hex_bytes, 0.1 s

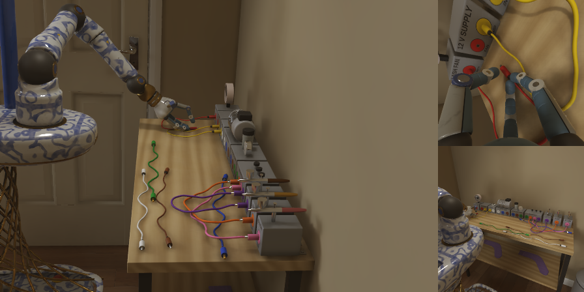R -88 644 1917, 75 65 10, -64 76 -9, 15, tips 0 -32 147, 6 3 148, -7 2 144. Base. Camera 660, 2 35 94, 100 -6 0

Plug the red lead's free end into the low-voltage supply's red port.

800800800800800800EBE800800800800800800811809807800800800
